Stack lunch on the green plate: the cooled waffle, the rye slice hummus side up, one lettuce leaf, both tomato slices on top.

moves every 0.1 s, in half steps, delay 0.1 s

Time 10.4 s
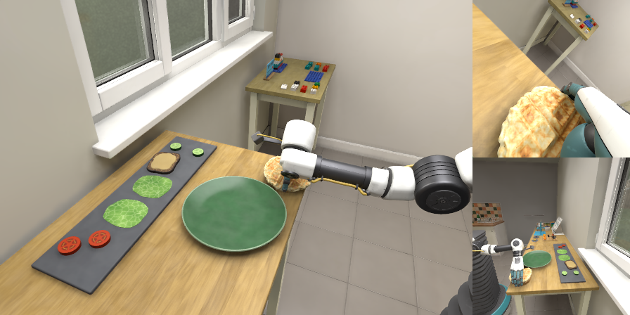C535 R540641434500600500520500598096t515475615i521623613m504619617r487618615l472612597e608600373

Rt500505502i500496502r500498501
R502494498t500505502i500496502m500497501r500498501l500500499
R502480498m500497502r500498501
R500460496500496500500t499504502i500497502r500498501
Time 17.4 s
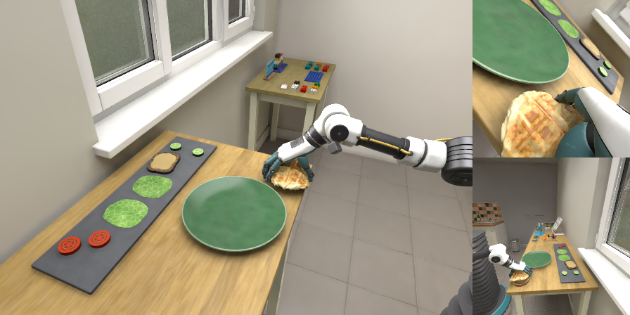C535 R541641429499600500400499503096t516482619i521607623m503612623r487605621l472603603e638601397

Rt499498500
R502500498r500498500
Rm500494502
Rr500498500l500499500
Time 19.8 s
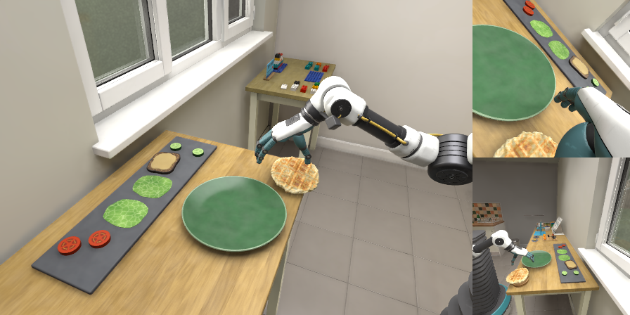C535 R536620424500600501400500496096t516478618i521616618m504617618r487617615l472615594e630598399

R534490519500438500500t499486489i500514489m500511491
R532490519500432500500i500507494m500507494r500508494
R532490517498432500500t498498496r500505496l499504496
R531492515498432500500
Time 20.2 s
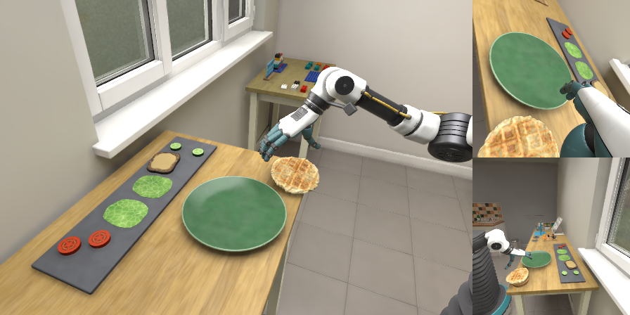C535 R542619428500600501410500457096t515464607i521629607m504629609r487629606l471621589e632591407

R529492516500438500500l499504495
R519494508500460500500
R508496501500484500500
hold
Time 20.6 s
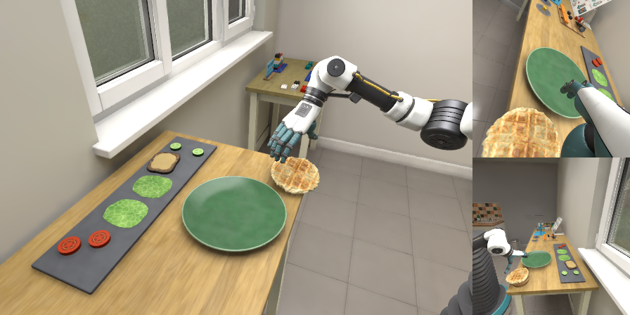C535 R546618431500600500431500428096t515464606i521630607m504631608r487631604l469625583e628585412

hold
R504510498500506500500
R506528498500512500500
R508546497498518502500
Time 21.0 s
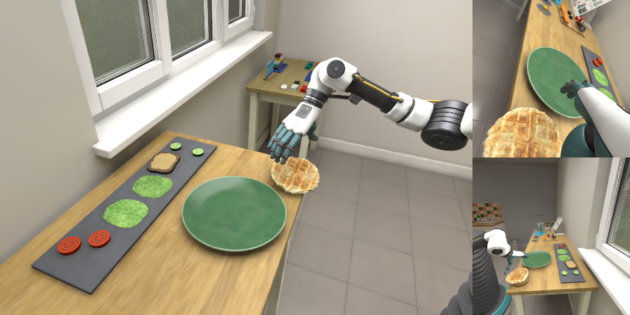C535 R547621431500600500428500430096t515464606i521630607m504631608r487631604l469625583e630586411

R506554496498522502500
R506560496498522502500
R504558496500516502500
R502552498
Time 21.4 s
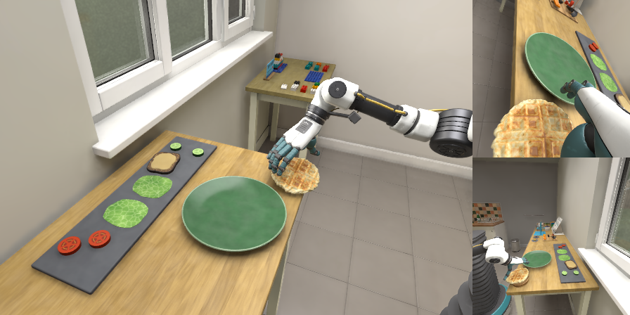C535 R547634430499600499419498441096t515464606i521630607m504631608r487631604l469625583e635591409

R502542498500504500500
R500532498
R502522498
R502510496
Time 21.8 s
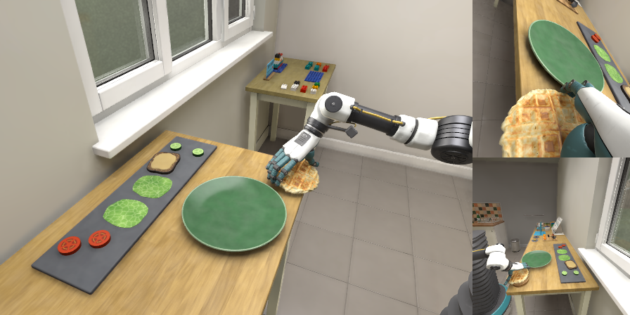C535 R547642431499600499418498443096t515464606i521630607m504631608r487631604l469625583e634593406

R502502496
hold
hold
Rt500508508i500488510m500488510r500488510l503490510
R500496498t500512510
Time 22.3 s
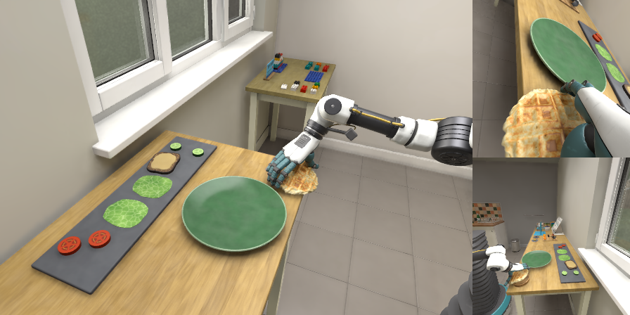C535 R547642430499600499418498443096t515464607i521628608m504629609r487629606l470624585e634593406

Ri500487510m500488510r500488509l502492509
Rt500510507i500490507m500489508r500489507l500493507
Rt500508504i500493504m500494503r500495503l500493506
Rt500506504i500493504m500494503r500496503l500495504
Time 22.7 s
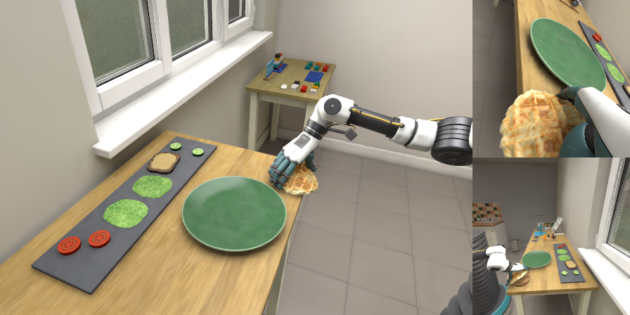C535 R547642430499600499418498443096t515475616i521616619m504615621r487615617l472612597e634593406

Rt500506503r500497502l500497502
Rt500506504i500498501m501500500r500496503l500498502
Rt500501500i500495502m500497501r500492504l500494504
Rt500504501i500491504m500494503r500492503l500493505
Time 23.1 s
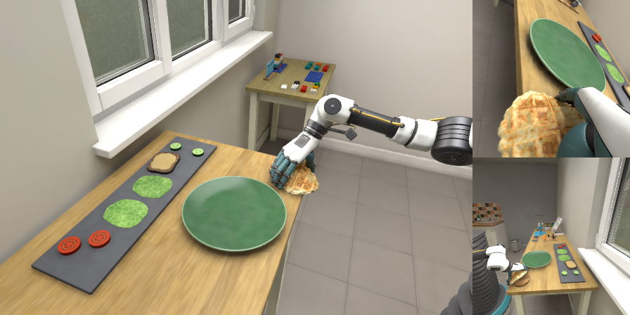C535 R547642430498600499418498443096t516479619i521613620m504614621r487611620l472608600e634593406

Rt500508502i500489505m500491504r500491502l500493504
R502496498i500491504
Ri500493503
R504496500t499503501r500497500l500499501
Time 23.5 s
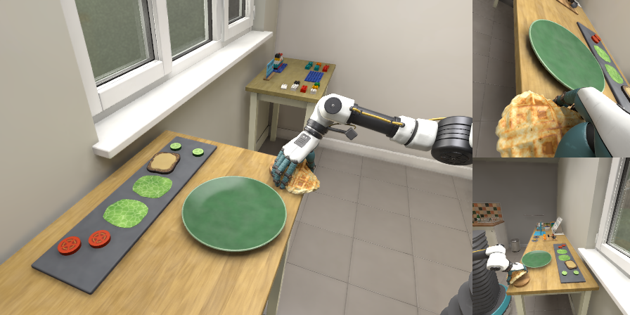C535 R547641430498600498418497442096t516485620i521605624m504609624r487603621l472601604e634593406

Rt499500500i500497501l500499501
R502496498t499499500r500497500l501498501
R502496498
Rt500499500
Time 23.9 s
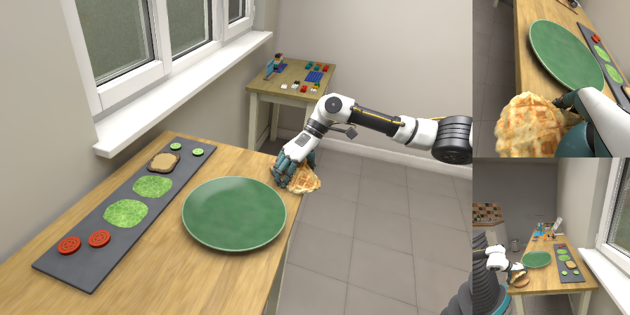C535 R547641430498600498418497443096t515483620i521602625m504607625r488601621l472600604e635593407

R502496498i500501500r500499500
Rl500499501
Rt499500500
Rt500501500m500498500r500498500
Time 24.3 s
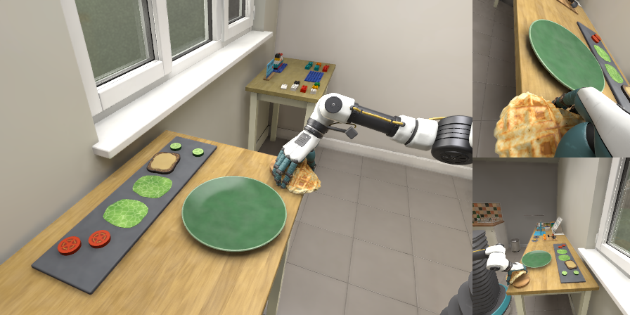C535 R547641430498600498418498443096t515481619i521604625m504606625r488600621l472600605e635593407

hold
Rt500503501i500498501m500497500
R502494498t500507503i500495502m500496501
Rt500510503i500494502m500496501
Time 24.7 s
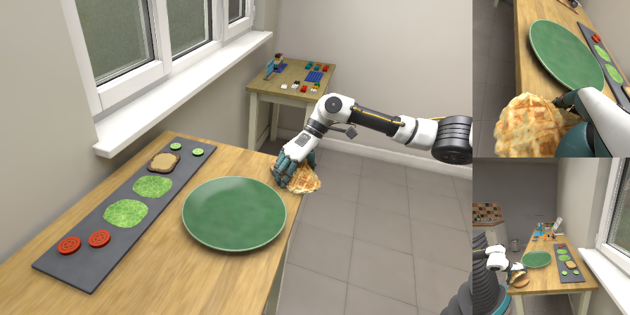C535 R547641430498600498418498443096t516482620i521603625m504604625r488599621l472599605e635593407

R502492498i500494502m500497501
R500490498t499507502m500497500r500499500l500499501
R500486498t499503501m500499500
R500482498t499501501
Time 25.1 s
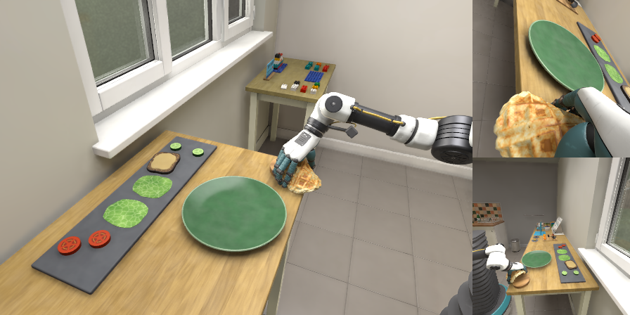C535 R547640431499600499418498443096t515489622i521599626m504600626r488598621l473597606e635592407

R502480498i500499500r500498500
R502478498t500499500l499500500
R502476498t500499500
R502476498t500498500r500499500
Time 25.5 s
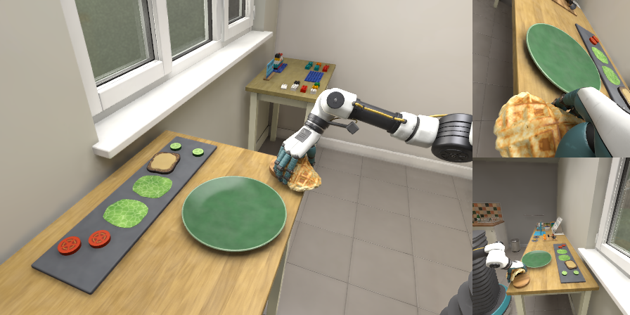C535 R547636431499600499418498443096t516488622i521600626m504601626r488597621l472595607e635592408

Rl500501500
R502492496t499500500i500499500r500499500
Rm500499500r500498501
hold
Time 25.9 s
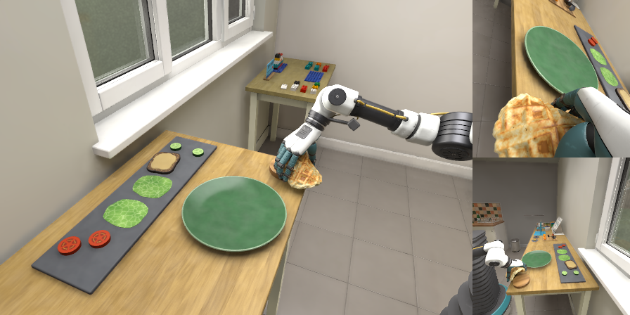C535 R547635430499600499418498443096t515485622i521600626m504600626r488596621l472596606e636591409

Rt500501500l500499500
Rr500499500
R500488498
R500476498
R493464493
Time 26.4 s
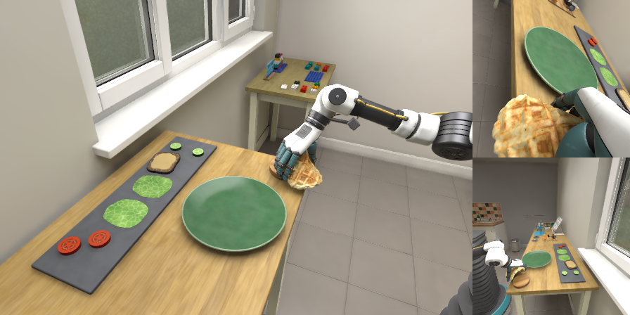C535 R547633430499600499418498443096t515485621i521600626m504600626r488595622l472595606e636591409

R485456483
R468458473500502500500
R453466462500504500500
R444478450500504500500
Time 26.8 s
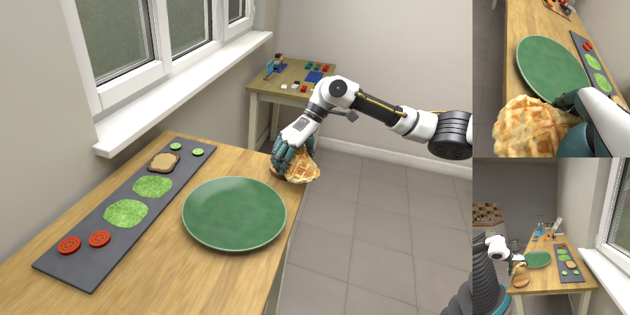C535 R541626426498600499417498444096t515485621i521600626m504600626r488595622l472595606e630591406

R440486449502504500500
R440492449502504500500
R440494451500504500500
R440496449500504500500
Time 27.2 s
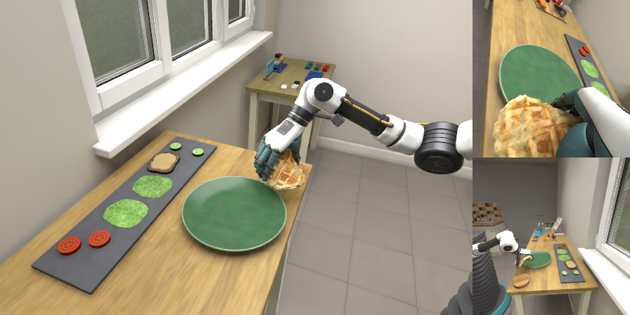C535 R528625416499600499416498446096t515485621i521600626m504600626r488595622l472595606e617593396

R440496449500504502500
R440496449502504502500
R440496449502504500500
R440498449500504500500
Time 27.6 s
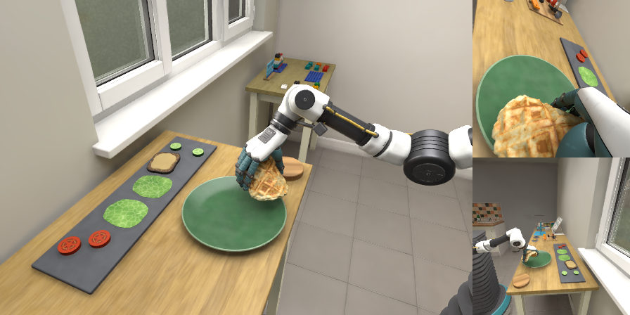C535 R516625406499600499414499449096t515485621i521600626m504600626r488595622l472595606e605592385

R440504451500506500500
R444512454
R453520460502504502500
R465528469
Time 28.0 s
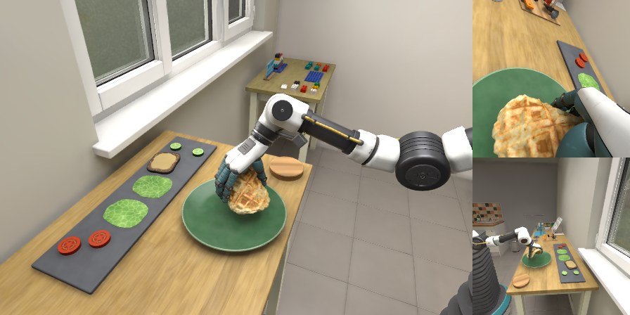C535 R504628396499600499413499451096t515485621i521600626m504600626r488595622l472595606e595587377

R480534480
R491534489500502500500
R498530496
R502518498
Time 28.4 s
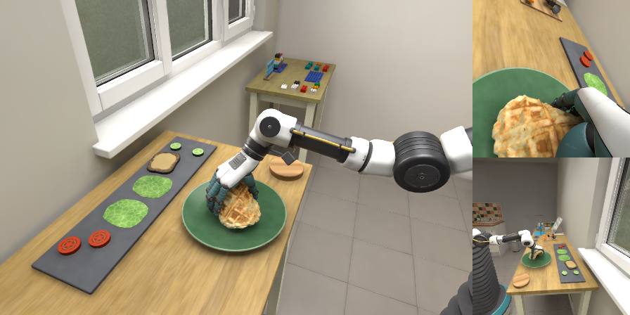C535 R500636394499600499412499453096t515485621i521600626m504600626r488595622l472595606e593586374

R502506498
hold
hold
hold
hold
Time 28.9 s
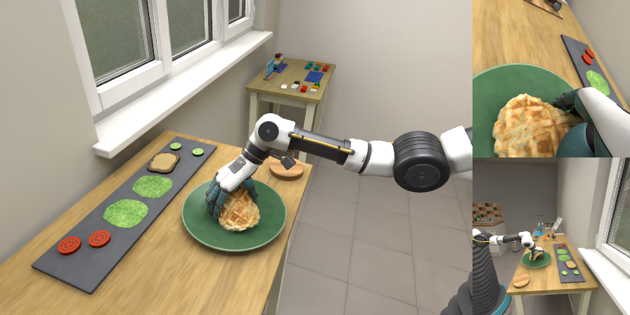C535 R500637394499600499412499453096t515485621i521600626m504600626r488595622l472595606e593586374

Rt499500500i500500499m500500499l500499501
Rt500494498i500508496m500508496r500509497l500506497
Rt499485492i500517491m500520490r500523491l498519488
Rt500481487i500524486m500528484r500529488l498527479
Rt499485486r500527486l498524480
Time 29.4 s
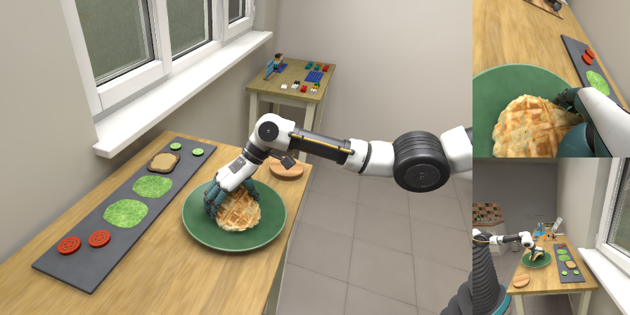C535 R500637394499600499412499453096t515471615i521615618m504618617r488615614l471610598e593586374

Rt498492490i500515489m500512491r500516489
Rt500497496r500508494l499505494
Rm500502499r500502498l499502497
Rt501500501
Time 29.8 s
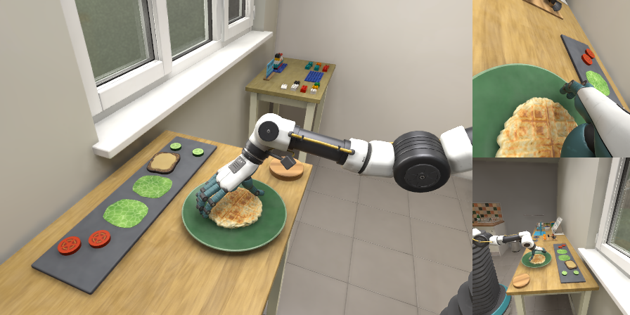C535 R500637394499600499412499453096t515463606i521630607m504630608r487631604l470624585e593586374

hold
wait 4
R502482498
R502464498
R502446498
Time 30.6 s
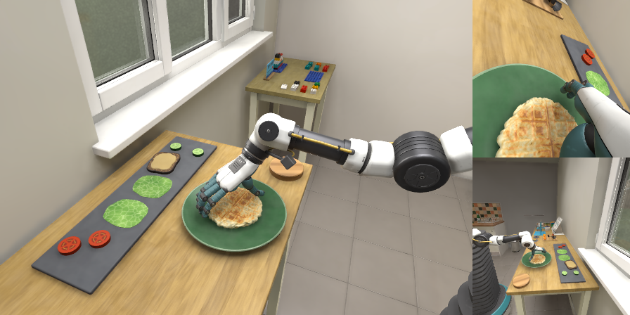C535 R500635394499600499412499453096t515463606i521630607m504631608r487631604l470623586e593586374

R502438496502500498500
R502438496
R502446496
R502466498
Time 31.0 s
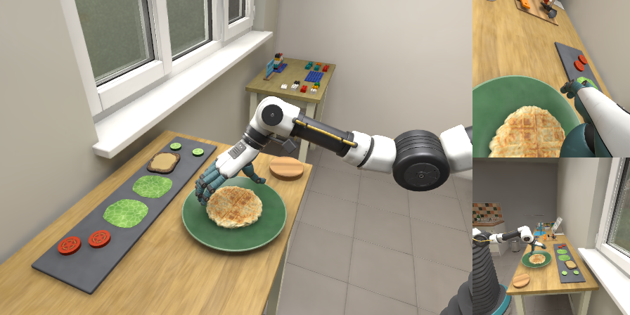C535 R500624394499600500412500452096t515463606i521630607m504631608r487631604l470623586e592585374

hold
hold
hold
Rt500501500i499499501m500498501
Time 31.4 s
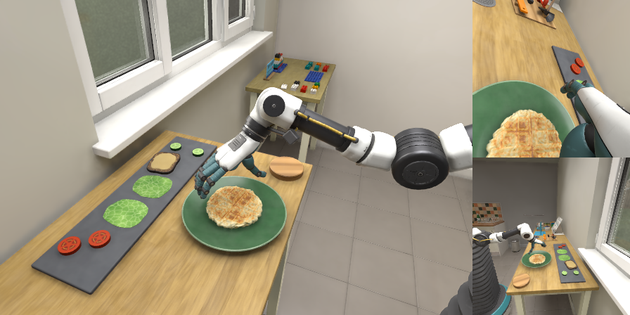C535 R500621394500600500412500453096t515463606i521630607m504631608r487631604l470623586e592584375

Rt500505505i498494507m500484506r500491505l499501499
Rt500513511i496485513m500441502r499456510l501481515
Rt500519514i495478515m501421478r501419488l505440516
Rt499519512i496481511m502434462r502423465l509419489
Rt501513507m502468466r504453456l507437460
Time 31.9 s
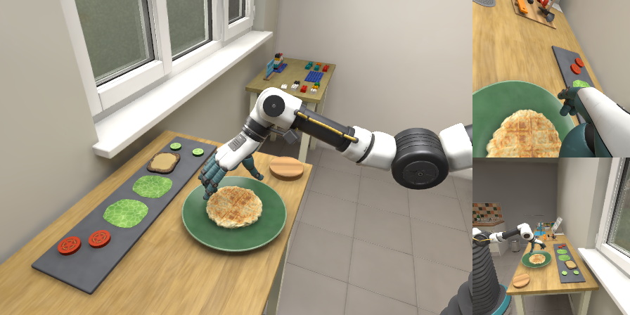C535 R500621394500600500412500453095t515478618i516614620m505562602r487568608l472585605e592584375

Rr502486472l504472459
Rt501503501m501498494l501495481
Rm500499497r500500494l501500494
Rr500500498 B501500501
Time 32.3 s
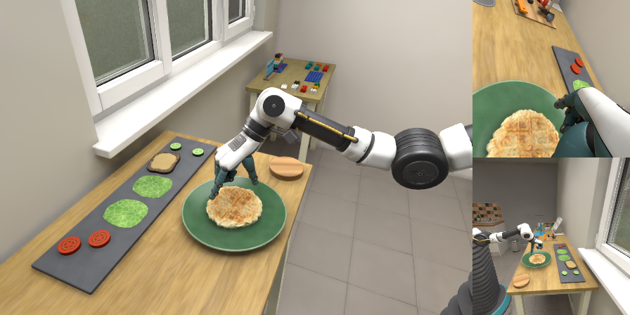C535 R500621394500600500412500453072t516487623i515605624m506544576r490540570l478538563e592584375

Rr500500498 B506499502
Rr500500498l500500499 B512499504
Rl500500499 B519498507
B525497509
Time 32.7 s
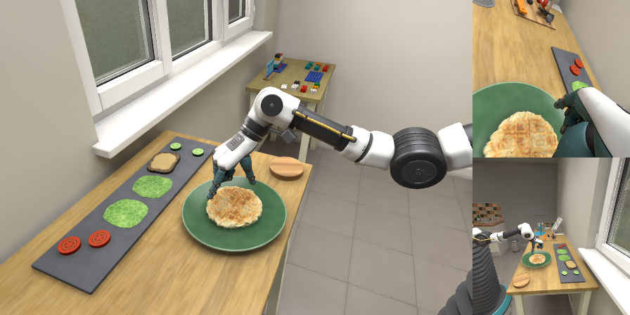C535 R497621394499600500412500452071t515488623i515605624m506544575r490540567l479539560e586584375

B530497511
B535497513
B538497514
B542496515
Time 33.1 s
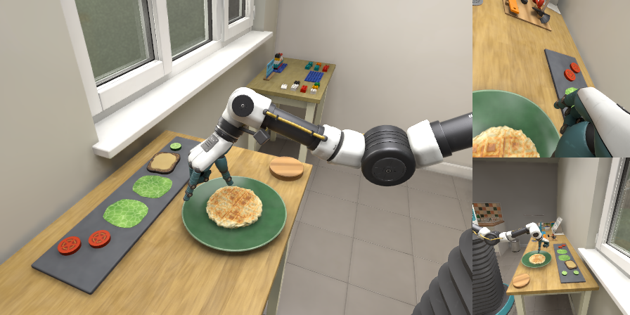C535 R482621393500600500414500449071t515488623i515605624m506544575r490540566l479539560e574584377

B543496516
B544496517
B544496517
B544496516
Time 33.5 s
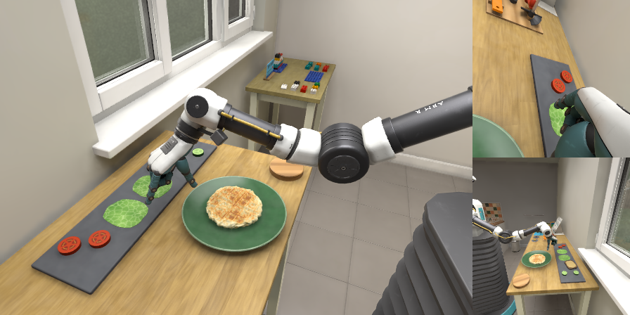C535 R457621389500600500417500444071t515488623i515605624m506544575r490540566l479539560e547584379

B543496516
B540496515
B537496514
B533497512
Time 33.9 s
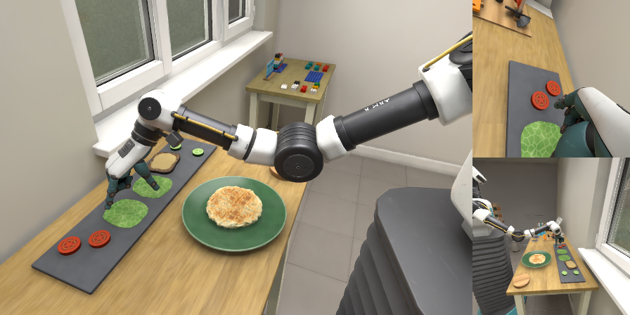C535 R435621385500600500420500440071t515488623i515605624m506544575r490540566l479539560e527584379

B528497510
B522498508
B516498506
B509499504
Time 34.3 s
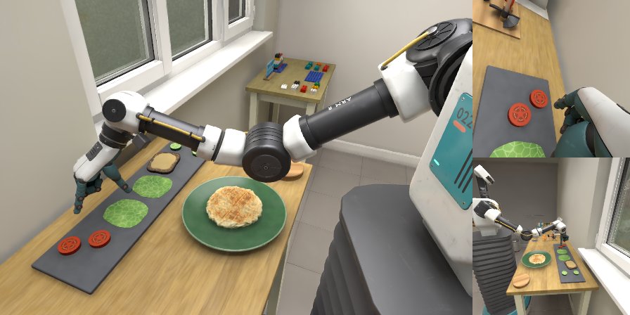C535 R422621383500600500421500438071t515488623i515605624m506544575r490540566l479539560e515585379

hold
hold
hold
hold
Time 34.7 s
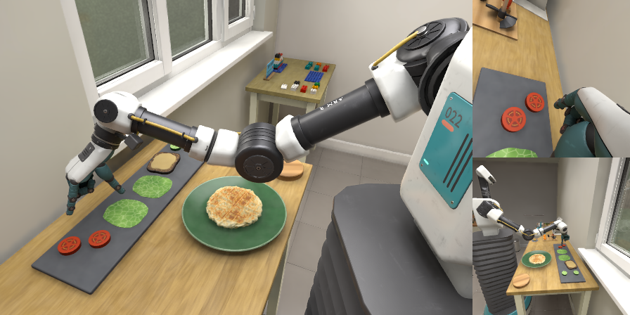C535 R421621382500600500422500438071t515488623i515605624m506544575r490540566l479539560e514585379

hold
R505496514500506500500
R515490531500512500500
R526490552500520500500
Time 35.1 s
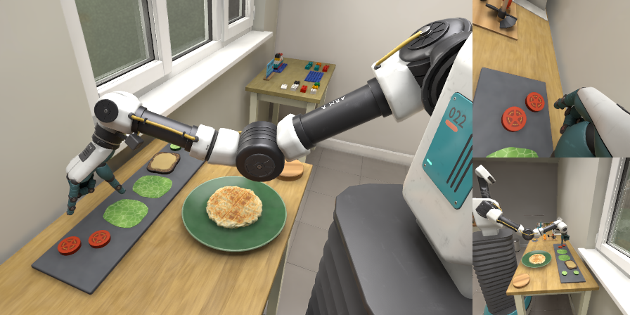C535 R421621384500600500420500440071t515488623i515605624m506544575r490540566l479539560e515586381

R532492566500526500500
R537496581500534500500
R540496593500540500500
R543496603500544500500
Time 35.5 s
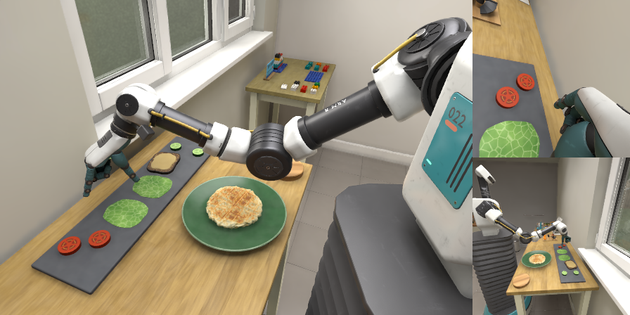C535 R428620399500600500409500458071t515488623i515605624m506544575r490540566l479539560e524591390

R543496605500544500500
R545496603502544500500
R544496601502544500500
R540498593500540500500
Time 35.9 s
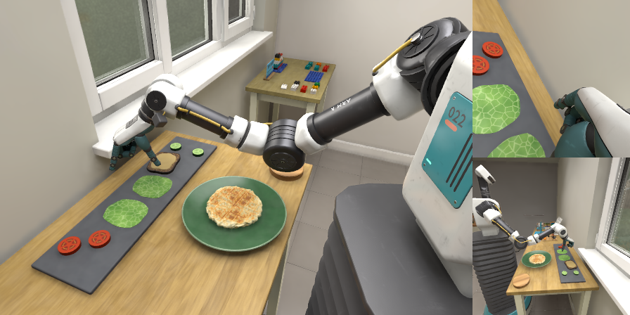C535 R436620421500600500401500488071t515488623i515605624m506544575r490540566l479539560e534594403

R535498587500536500500
R532500574500532500500
R527502562502526500500
R522508546502518500500
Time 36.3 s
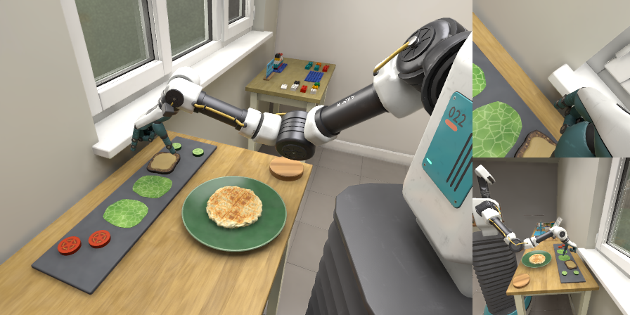C535 R443621438500600500401500513071t515488623i515605624m506544575r490540566l479539560e541592412

R515512531500510500500
R509510515
hold
hold
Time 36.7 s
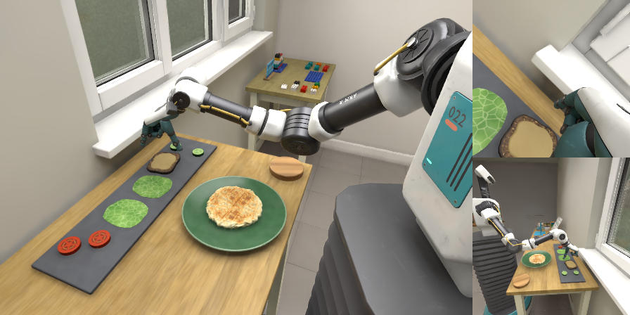C535 R445623445500600499402500520071t515488623i515605624m506544575r490540566l479539560e543592414

hold
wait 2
R504494496
hold
hold
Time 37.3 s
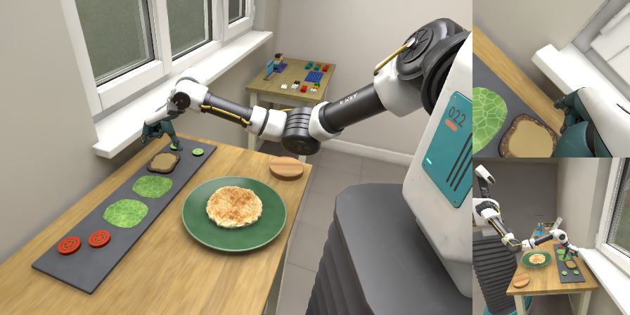C535 R446623444500600500402500520071t515488623i515605624m506544575r490540566l479539560e543592414

hold
R502510500t500504501i500496501
R502526502t500509503i500494502m500500499
R502540504502502502500t500504501i500497501
R502544504
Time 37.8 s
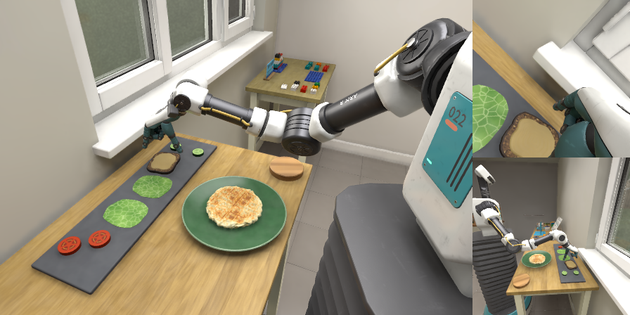C535 R446627445500600500402500520063t515493625i515599626m506544574r490540566l479539560e543593413

R502544502
R502538500t500499500
R502528498
R502520498
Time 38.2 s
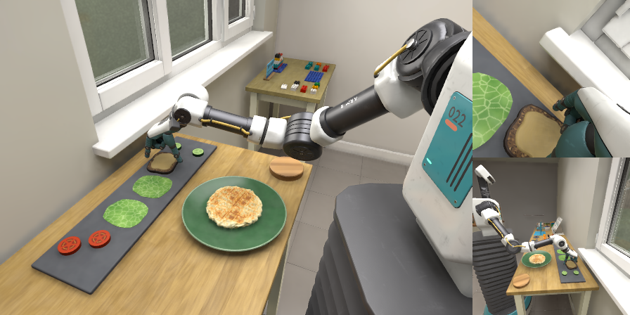C535 R446636446499600500402499520064t515493624i515601625m506544574r490540566l479539560e544595410

R502508498
R502500498
hold
hold
